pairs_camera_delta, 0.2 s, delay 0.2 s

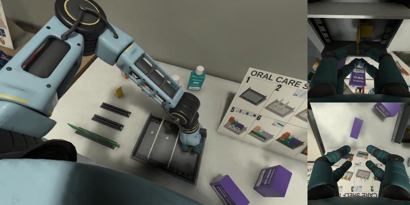R 417 114 315, 0 54 84, -93 -31 20, 30, tips 19 -23 131, 19 23 131, -19 23 131, -19 -23 131. L 153 159 538, 32 65 69, 38 -76 53, 0, tips 19 5 130, 19 -9 130, -19 -4 131, -19 5 130. Base. Head 22 57. Camera 1482, 0 -54 -84

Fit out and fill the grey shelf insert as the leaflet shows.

R: position x=+0 y=+0 z=+0 rotation rx=-0.1 ry=+0.0 rz=+0.0 grip=-1 thumb thumb_x=+0 thumb_y=+0 thumb_z=+0 index index_x=+0 index_y=+0 index_z=+0 middle middle_x=+0 middle_y=+0 middle_z=+0 ring ring_x=+0 ring_y=+0 ring_z=+0 | L: position x=-1 y=+9 z=+14 rotation rx=+0.1 ry=+0.1 rz=+0.1 thumb thumb_x=+0 thumb_y=-25 thumb_z=-17 index index_x=+0 index_y=+39 index_z=-32 middle middle_x=+0 middle_y=+38 middle_z=-35 ring ring_x=+0 ring_y=-38 ring_z=-33 | base forward=+0 left=+0 turn_left=+0.0
